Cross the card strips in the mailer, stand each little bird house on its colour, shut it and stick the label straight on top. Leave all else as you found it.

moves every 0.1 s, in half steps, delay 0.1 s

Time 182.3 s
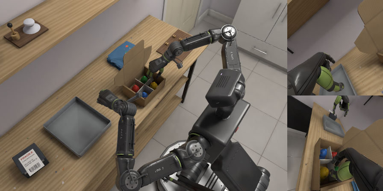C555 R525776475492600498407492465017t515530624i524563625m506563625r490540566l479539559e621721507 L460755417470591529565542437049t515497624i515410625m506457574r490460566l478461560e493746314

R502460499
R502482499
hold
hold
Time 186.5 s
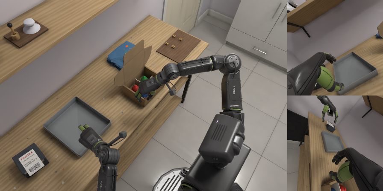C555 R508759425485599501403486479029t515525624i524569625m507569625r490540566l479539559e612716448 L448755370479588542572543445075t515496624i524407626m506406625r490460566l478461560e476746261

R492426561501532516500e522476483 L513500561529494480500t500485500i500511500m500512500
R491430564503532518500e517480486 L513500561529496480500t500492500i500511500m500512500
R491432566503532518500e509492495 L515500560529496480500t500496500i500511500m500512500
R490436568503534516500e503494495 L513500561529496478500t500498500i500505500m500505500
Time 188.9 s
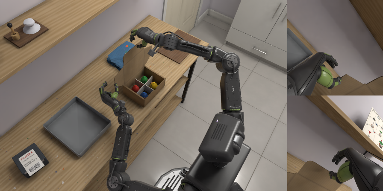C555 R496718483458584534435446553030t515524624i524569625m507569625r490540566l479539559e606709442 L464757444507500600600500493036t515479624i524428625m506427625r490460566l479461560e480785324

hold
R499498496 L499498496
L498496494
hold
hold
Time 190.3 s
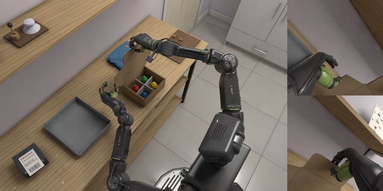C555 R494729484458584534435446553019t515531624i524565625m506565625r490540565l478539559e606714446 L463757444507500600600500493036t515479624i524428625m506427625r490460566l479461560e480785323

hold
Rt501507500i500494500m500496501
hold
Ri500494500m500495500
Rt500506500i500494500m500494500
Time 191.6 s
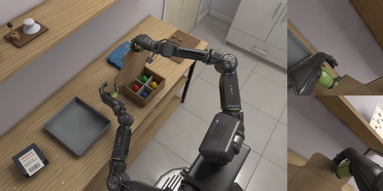C555 R494730484458584534435446553001t515538625i524554625m506554625r490540565l479539559e606714446 L463757443507500600600500493036t515479624i524428625m506427625r490460566l479461560e480785323

R503498495501500502500t504530485r500500497
R515504487506500506500r500500497l501500498
R528514477510500512500i493486494m497487493l500500498
R535524472514500517500r500500497l500500498
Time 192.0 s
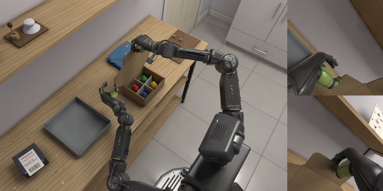C555 R495730483456583536436444552000t516540624i527553625m508554625r490540562l479539556e608714446 L463757443507500600600500493036t515479624i524428625m506427625r490460566l479461560e480785323

R535532472517500520500
R531540480520500523500t504526488i497483493m498485492r500501497l500501498
R524546484520500525500
R517550488520500525500t504523489i497481492m500483490l500501498
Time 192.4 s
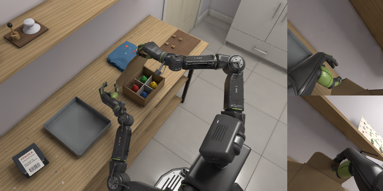C555 R503733476444569545446428543000t515544622i523555626m505556626r490540559l479540554e619722451 L464757443507500600600501493036t515479624i524428625m506427625r490460566l479461560e480785323

R512548492520500525500m504482489r499501498l500501498e513556521
R507546496520500525500e503552518
R504542492520498525500i489482491m499484491e499552517
R503538495521498527500r500502499l500501499e490546514
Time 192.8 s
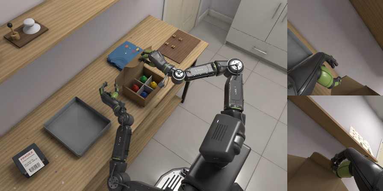C555 R506740475432548555463412530000t517543623i530554626m505555625r490541557l478541552e623734456 L464757444507500600600501493036t515479624i524428625m506427625r490460566l479461560e480786324

R501536496521500527500e481544512
R499536496520500525500t501526487i490482491m497486493
R497534497522500524500
R496534499522500524500
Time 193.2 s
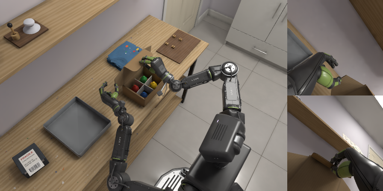C555 R506746474424523561482403515000t517541624i527554626m508554625r490543556l478542551e620743458 L464757444507500600600501493036t515479624i524428625m506427625r490460566l479461560e480785323

R495534504521500527500t504526487i500483492m500485492
R494534506521500527500e455536504
R492536509520500525500e452530500
R489536505517498522500t502529486i493485493m504485491
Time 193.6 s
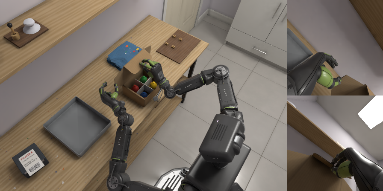C555 R505751475422496563503400498000t517540624i527553625m501553625r490543556l478542551e612752460 L464757443507500600600500493036t515479624i524428625m506427625r490460566l479461560e480785323

R489532504514500517500
R492522500507500508500
Rt500528486i494483492m500486492
hold
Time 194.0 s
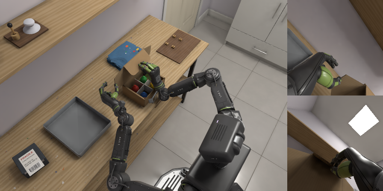C555 R504754476424477561518403486000t517540624i525554625m507554625r490543556l478542551e603757459 L463757443507500600600500493036t515479624i524428625m506427625r490460566l479461560e480786324

R497512499499500496500
Rm496486493
hold
hold
R498510501
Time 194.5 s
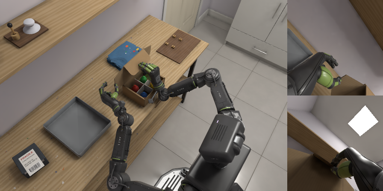C555 R504754476424477561518403486000t515540624i524554625m510555625r490543556l478542551e603757459 L464757443507500600600501493036t515479624i524428625m506427625r490460566l479461560e480786324

Rt502521491i497487495m496488494
R501504497495500491500t500507498i499496499m498496499
R506496494491500486500t500499500i500501500m500501500
R510490493489502485500t500497500i500503500m501503500
R512486490490502487500t500500499i500500499m501501500
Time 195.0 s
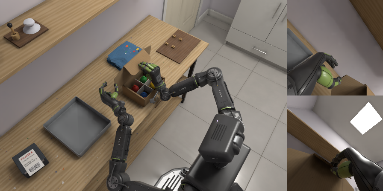C555 R505754475423484562512401490002t515539624i525556626m509556625r490543556l478542551e606756459 L463757444507500600600500493036t515479624i524428625m506427625r490460566l479461560e480786324

R512482490492500488500t500498499i499500499m501501499
R513482488492500488500t500491500i499507499m500508499r500499502l500499501
R519478481492500488500t500483501i500517499m500518499r500498504l500499503e531478499
R530472474490500488500i500519499m497519499r500497505l500499504
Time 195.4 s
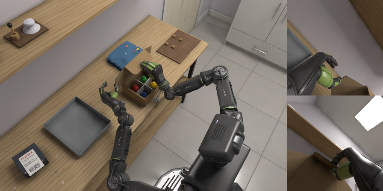C555 R507751473422496563503400497012t515534624i524561625m510562625r490543557l478542551e613753460 L463757444507500600600500493036t515479624i524428625m506427625r490460566l479461560e480786323

R539466469490500487500i498515498m497509500r500499506l501498506
R539462469488498487500i498505500m497500501
R528454489484494495500i499497501r500500502l500500503
R516446512478490503500i501494502r500500502l500500502
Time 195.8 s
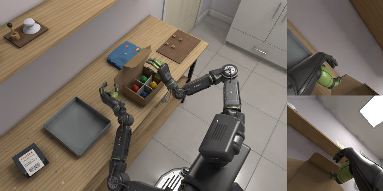C555 R515744467422509561494400507039t515522625i523578624m507574625r490541563l478539557e624748459 L464757443507500600600501493036t515479624i524428625m506427625r490460566l479461560e480786323

R513440523471488507500i501495501r500500502e535484491
R517436528469486508500r500500502l501499502e541484489
R526436530469486508500r500500502e546492488
R533442532469486508500e546496486
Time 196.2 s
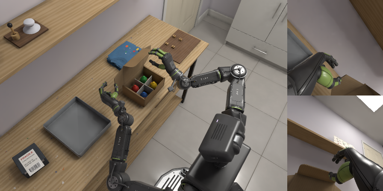C555 R518732473416517551497404528036t515521625i524573626m507573625r490541565l478539559e633745457 L463757444507500600600500493036t515479624i524428625m506427625r490460566l479461560e480785323

R537448537469486508500e546504486
R538456543469486508500
R540466548467486508500
R541476552467486508500
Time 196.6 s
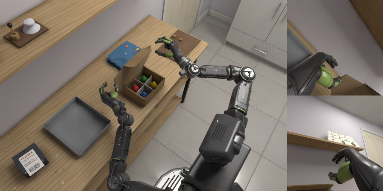C555 R526722482410523536499414551036t515521625i524573626m507573625r490541566l479539560e643746454 L464757443507500600600500493036t515479624i524428625m506427625r490460566l479461560e480785323

R539486557469486508500
R536496560469486508500
R530508562469486508500
R523518562469486508500
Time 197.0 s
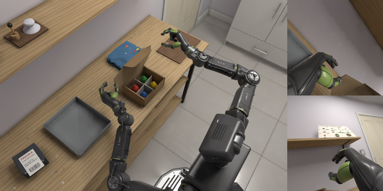C555 R534720495405524520497429571036t515521625i524573626m507573625r490541566l479539560e650750451 L464757444507500600600501493036t515479624i524428625m506427625r490460566l479461560e480785323

R515530560468488506500
R507538555468488506500
R497544549467486508500
R491550545467486508500
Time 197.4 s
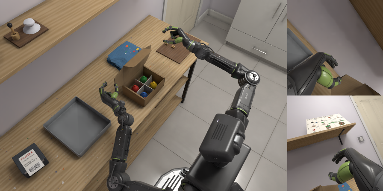C555 R537728507402521504492448585036t515521625i524573626m507573625r490541566l479539560e650750451 L463757444507500600600500493036t515479624i524428625m506427625r490460566l479461560e480785323

R485554538469486508500
R481554533469486508500
R475556529469486508500e460480512
R472556525469486508500e453494517
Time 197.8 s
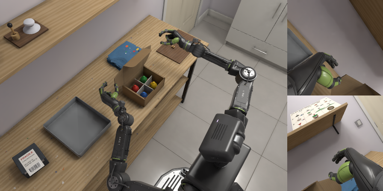C555 R533740516402514488485470594036t515521625i524573626m507573625r490541566l479539560e644746453 L463757444507500600600500493036t515479624i524428625m506427625r490460566l479461560e480785323

R472562523468486506500e450498515
R474558523469486508500e446500515
R482552522471488507500e450508514
R489540520476490505500e457514511
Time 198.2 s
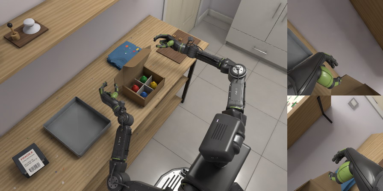C555 R527754521403504475475492597036t515521625i524573626m507573625r490541566l479539560e633745456 L463757444507500600600500493036t515479624i524428625m506427625r490460566l479461560e480785323

R495522510
hold
R501494496500500500500
hold
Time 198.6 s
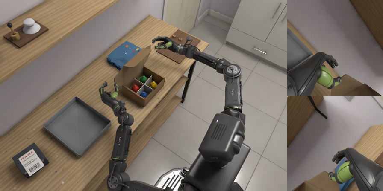C555 R526758524404500472472499596036t515521625i524573626m507573625r490541566l479539560e628747458 L464757444507500600600500493036t515479624i524428625m506427625r490460566l479461560e480786323

hold
R488498487t500501500i500498500 L509494510502498499500e513508521
R473496475499498498500t500506499i500496499m500497499r500500499l500500499 L519490521502496499500t500495500i500503500m500502500r500500499l500500499e527518540
R469496468499496498500t500505500i500494500m500495500r500499500l500500499 L525490528499494498500i500505500m500504500r500500499l500501500e528510544
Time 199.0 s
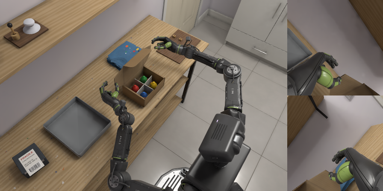C555 R524758522404500472472500596035t515522625i524572626m507573625r490541566l479539560e628747458 L465757445506500600600500494036t515479624i524428625m506427625r490460566l479461560e481786325

R471494467t500505500i500494500l501500500 L525490528i500505500m500505500r500500499e521496540
R476496470500498500500t500503500m500496500r500500501l500500501 L522490523502498499500t500496500i500505500m500505500r500500501
R482496474t500501500i500499500m500499500 L516496518t500496500i500504500m500505500
R490496482t500508498i499495499m499496499r500501499l500500499 L509498510t500495499i500503499m500502499r500499500l500499499
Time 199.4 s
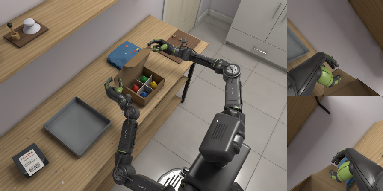C555 R518757516405500470470500595024t515527624i524565626m507567625r490540566l479539560e627746458 L470755451504500600600500496025t515473624i524434625m506433625r490460566l479462560e486787333

R498498492t499502500i500499500m500497500r500500499l500500499 Lt501487497i499507498m500506498r500500497l500499498
Rt500506499i499495499m500497499 Lt500497500i500502500m500501500r500500499l500499500
Rt500500501i500496500m500497501r500500501 Lt501493498i499504499m500504499r500500498l500500498
Rt500502500m500496500l500500501 Lt499502501i501501501m500502501r500500502l500500501
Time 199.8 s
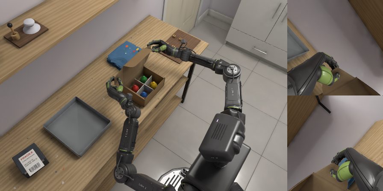C555 R517758515405500470470500595016t515532624i523562625m506564625r490540565l478539559e627747458 L470755452504500600600500496012t515465623i523439625m506437624r490460565l479461559e487787334

Rt500502501i501497501m500496501 Lt500500501i500503501m500503501
Rt500503500i500496500m500495500 Lm500502501
Rt500503500i500495500m500495500 Lt500499501i500504500m500504500
Rt500504500i500494500m500495500 Lt500497501i500506500m500505501
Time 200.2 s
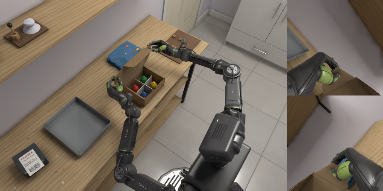C555 R517758515405500469469500595009t515534624i524557626m506559625r490540566l478539560e627747458 L470755452504500600600500496010t515465624i523441626m506440625r490460566l478461559e487787334

Rt500504500i500495500m500495500 Lt500496500m500504500
Rt500499500i500499500m500495500 Lt500495500i500506500m500505500
Rt500501500i499497499m500499500 Lt500498499i500502499
Rt501510497i498493498m500497498r500500498l501500499 Lt501491497i499506498m500504498r500500499l501500499
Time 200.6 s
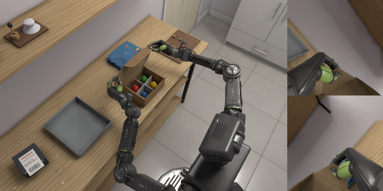C555 R517758515405500469469500595004t515535625i524554626m506554626r490540566l478539560e627747458 L470755452504500600600500496004t515463625i524445627m506445626r490460566l478461559e487787334

Rt501518493i498490496m499494496r500500497l501500497 Lt502482493i497509496m499506496r500500497l501500497
Rt502523491i497488495m499491495 Lt502477491i497511496m499508495
Rm499492496r500500497l501500497 Lr500500497
Rr500500497l501500497 Li498511496m500508496r500500497l500500498
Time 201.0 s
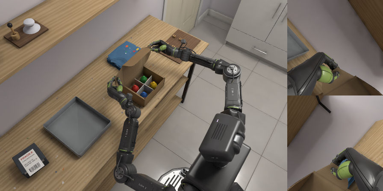C555 R517757515405500469469500595000t515538624i523552625m506552624r490540564l479539557e627747458 L471755452504500600600500496000t515461624i523446626m506446624r490460564l479461557e487787334

R499498498e501514502 Li498511495l500500498
R501498497r500500497l500500498e503520503 L501498496r500500497l501499498
R510500486500504500500r500500497l500500498 L512498492500496500500r500500497l501499498
R519500473500506500500 L527498487500494500500
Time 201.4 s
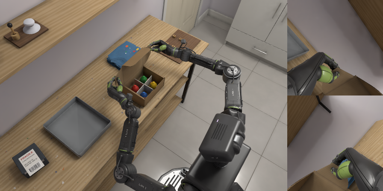C555 R517757514405500469469500595000t515538624i523552625m506552624r490540560l479539554e628749458 L471755452504500600600499496000t515461624i524447625m507447624r490460560l479460554e487787334

R516502472501508502500r500501497l500501498 L532498488500494500500r500499497l500500498
R507500477501508502500 L526498496501494502500
R502500479500506500500 L521498500501494502500
R497500476499504498500t502518493m499491495r499501499l500501499 L519498500500494500500t502482493m498510495r499499499l500499499
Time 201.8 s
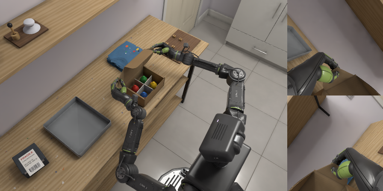C555 R521758510403500476476500597000t515540623i523552625m506553625r491541557l479540552e635754457 L475756450498500600600500502000t515459624i524447625m507445625r490459558l479460552e489790335

R494502473500504500500 L521498502500494500500
R496502474500506500500 L521498502500494500500e512498517
R502502479499506498500t501516494m500490495r500501499l500501499 L521498502502492499500r500499499l500499499e512498517
R496502474499506498500 L522498504502492499500
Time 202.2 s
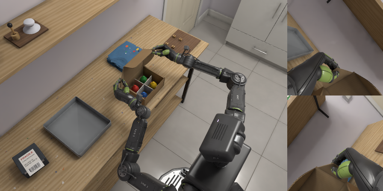C555 R522758507402500481481500598000t515540623i523553625m505554625r490542557l478541551e638762456 L478756450492500600600500508000t515459624i524447625m505446625r490459557l478459552e491790337

R496502474500510500500 L525498507500492500500
R501504477500512500500e501560489 L525498507500490500500
R502504479500512500500 L525500505500488500500e517490526
R498502473500512500500 L528498508500486500500e515480529
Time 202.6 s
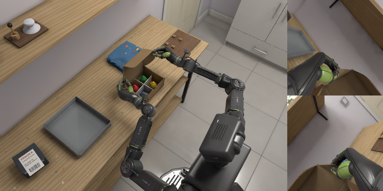C555 R522758503401501489489500599000t515540624i523552625m505553624r490542556l478542551e639773454 L482756450484500599599500516000t515460624i524447625m505446624r490458556l478458551e494790341

R494502460500518500500 L536496516500482500500e528474542
R490502453498526501500 L542496520500476500500e541464556
R484502455498530501500t500518492m500492496r500501500 L541496523500470500500e549454562
R481500460500532500500 L535496525500470500500t503480492m500507497r500499500e555450562
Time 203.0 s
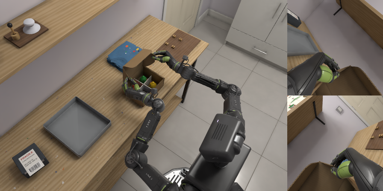C555 R522758497400501506506500600000t515539624i523552625m505552624r490542556l478542551e637783452 L488756453468500595595500532000t515461624i524448625m505447624r490458556l478458551e499785350

R481500466500528500500 L528496523500474500500e552450553
R483500472499520503500 L522496518500480500500e547456542
R487500479501510502500 L518494511500490500500
hold
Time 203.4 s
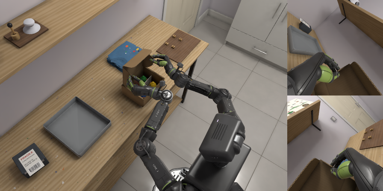C555 R520758493403500526526500597000t515538624i523552625m505553624r490543556l478542551e626793451 L491756457449500586586500551000t515461624i524447625m505446624r490457556l478458551e510775360

R492500488500496500500
hold
R496502487497496499500 L511498501
R503510476496496495500 L523506493499504496500e495494497
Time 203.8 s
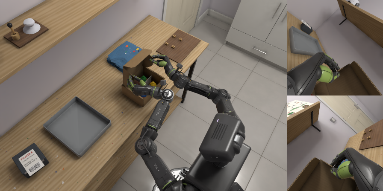C555 R520758493404500527527500596000t515538624i523552625m505553624r490543556l478542551e625794451 L492756457448500586586500552000t515461624i524447625m505446624r490457556l478458551e511774361

R510518465496494493500 L533516485496504493500e493492498
R514526464493494492500 L534524483493506492500e491494497
R515530468493496490500 L533528484493506492500t503480491m500510495e493496498
R516534472493496490500 L530532482493504490500e497506497
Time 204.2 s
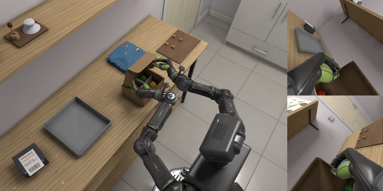C555 R524762488404505527527502596001t513538624i523553625m506554625r490543556l478542551e629793450 L497760453449505586586497551000t514461624i524446625m506445625r490457556l478458551e509773361

R515538474491494490500 L526536483491504490500e501516497
R514540479491494490500 L522538485491504490500e501520496
R514538483493494490500 L518538484493504490500e498520492
R514534491493496490500 L510536484493504492500
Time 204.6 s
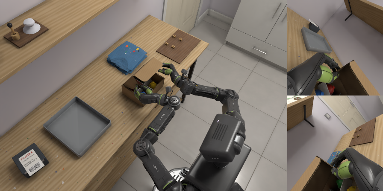C555 R529769485404512526527506596000t512538624i523553625m506554625r490543556l478542551e636792449 L501768449449512585586494552000t514461624i524446625m507445625r490457556l478458551e509776360

R510526497493496492500t505520492i498489496 L504528486494504494500
R503516497 L501516491
hold
R497502497499498498500 Lt504480492
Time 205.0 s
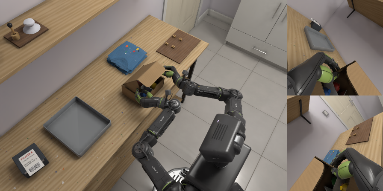C555 R531774484404516525526508596000t513538624i524552625m506553625r490543556l478542551e641790449 L502773446451516586586493551000t514461624i524447625m507446625r490457556l478458551e507779358

hold
Rt503513495i498494497m500494497
Rt501503499i500498499m500499499
Rt500498500i500502500m500502500
Rt500497500i500504500m500504500
Rt500494500i501508500m500507500r500500501l500500501
Rt501492500i500511499m500509500r500497503l500498504
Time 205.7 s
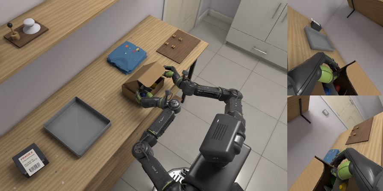C555 R531774484404517524526508596005t513536624i524555625m506556625r490543556l478542551e641789449 L502773446451516586586493551000t514461624i524447625m507446625r490457556l478458551e507779358

Rt502496501i499509500r500497504l500499503 Lt505480492i497510496
Ri499504500m500503500r500499505l501498505
R506496498r500500504
R519498494t501500500r500500503l500500503
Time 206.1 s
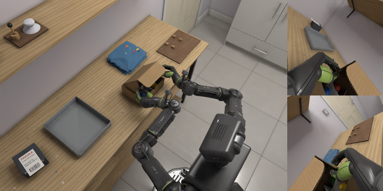C555 R531774484404517524525508596019t514530625i524564625m506564625r490541561l478540555e641789449 L502773446451516586586493551000t515461624i524447625m507446625r490457556l478458551e507779358

R531498490m500500501r500500502l500500502e534490489
R538496488r500500502l500500502e541494483
R541494491501498497500t500491500i500508500m500508500r500500502e549484483
R541486498502494493500t500480500i500519501m500519500r500500502e554464485
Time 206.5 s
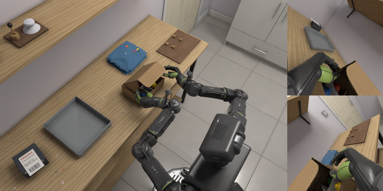C555 R538774482404517524525508597019t515530625i524564625m506564626r490541564l478540558e647788446 L502773446451516586586493551000t515461624i524447625m507446625r490457556l478458551e507779358

R541474504505492488500t500482500i500517500r500500502l501500501e554458485
R542466508505490484500e542476481
R543462510505488484500e532504475
R548460512505486484500e525520473
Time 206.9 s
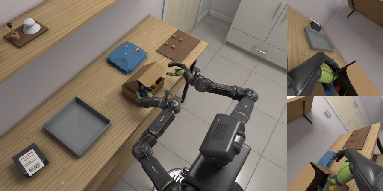C555 R547769483405527517519503598055t515512625i524582625m506582626r490541566l479539559e658781443 L502773446451516586586493551000t515461624i524447625m507446625r490457556l478458551e507779358

R559446513506484479500e523512478
R567430513509480474500
R564418509510478472500
R556412506510478472500
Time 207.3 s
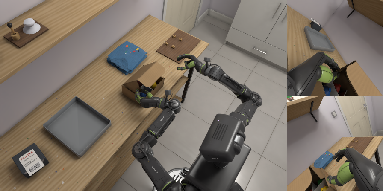C555 R561757486409542506505496600056t515511625i524582625m506583626r490541566l479539559e663782438 L502773446451516586586493551000t515461624i524447625m507446625r490457556l478458551e507780358

R546404498508478472500 Lm499510494
R536400495508476470500
R520396490509476470500
R505394482510478472500
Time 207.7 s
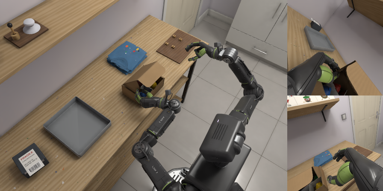C555 R571737486421561495486490599056t515511625i524582625m506583626r490541566l479539559e662769443 L502773446451516586586493551000t515461624i524447625m507446625r490457556l478458551e507780358

R483396474510478472500
R461402470508478472500
R437418467508478472500
R420438466510478472500e435384493
